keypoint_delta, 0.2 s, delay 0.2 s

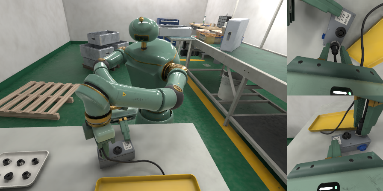R -43 407 379, 32 40 -86, -94 1 -34, 0. L -112 394 315, -1 100 0, 50 0 -87, 33. Camera 466, 2 52 86, 100 -4 0

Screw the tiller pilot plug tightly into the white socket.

R500505499500503501500503501 L500501499528500527472499473
